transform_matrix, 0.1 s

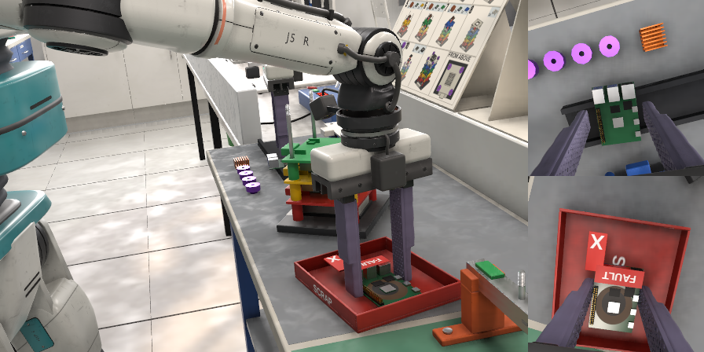R 577 -200 17, 0 0 -100, 91 42 0, 55. L 463 303 49, 0 0 -100, -11 99 0, 66. Base. Camera 510 -901 379, -7 95 -30, 99 4 -11
right matrix: -0.420 0.907 0.002 0.577 0.907 0.420 0.002 -0.200 0.001 0.002 -1.000 0.017; gripper: 0.055
left matrix: -0.994 -0.110 -0.004 0.463 -0.110 0.994 0.000 0.303 0.004 0.001 -1.000 0.049; gripper: 0.066
base: 0.000 0.000 0.000

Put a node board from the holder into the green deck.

right gripper: 0.045
left matrix: -0.994 -0.110 -0.002 0.463 -0.110 0.994 0.000 0.303 0.002 0.000 -1.000 0.031
